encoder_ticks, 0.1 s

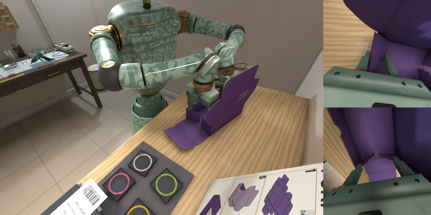R joints 95 23 -83 86 120 -115 11, 556 -94 73, 0 0 -100, 100 -2 0, 89. L joints 91 30 -87 103 88 -97 102, 572 96 51, 38 -5 -92, -4 -100 3, 40. Torso joints 227. Base. Camera 830 -464 475, -64 44 -63, 61 79 -7
3129,2307,1109,3024,3414,745,2175,89,3088,2390,1062,3221,3050,947,3207,40,227,0,0,2048

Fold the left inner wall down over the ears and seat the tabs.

3114,2307,1107,3023,3394,756,2170,89,3054,2409,1041,3272,2855,972,3262,37,226,0,0,2048
